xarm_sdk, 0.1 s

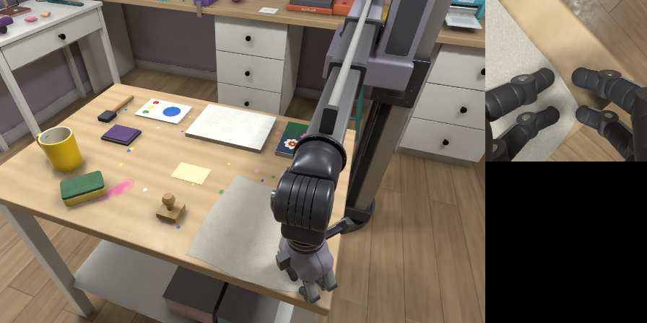R 54 981 775, -13 -14 -98, -72 69 0, 13, tips 18 -16 143, 18 13 142, -18 16 143, -18 -14 142. Camera 72 1314 1340, 24 -71 -66, -94 -33 1
arm.set_servo_cartesian([53.9, 981.1, 775.3, -179.9, -10.7, -133.8])
arm.set_gripper_position(88)
arm.move_thumb(18.4, -16.4, 143.4)
arm.move_index(18.4, 12.5, 142.2)
arm.move_middle(-18.4, 15.7, 142.7)
arm.move_ring(-18.4, -14.0, 142.4)

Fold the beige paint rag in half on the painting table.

arm.set_servo_cartesian([55.5, 978.7, 776.1, -180.0, -10.7, -134.2])
arm.set_gripper_position(0)
arm.move_thumb(18.4, 3.3, 135.4)
arm.move_index(18.4, -13.3, 129.6)
arm.move_middle(-18.4, -12.3, 130.1)
arm.move_ring(-18.4, 12.8, 129.8)
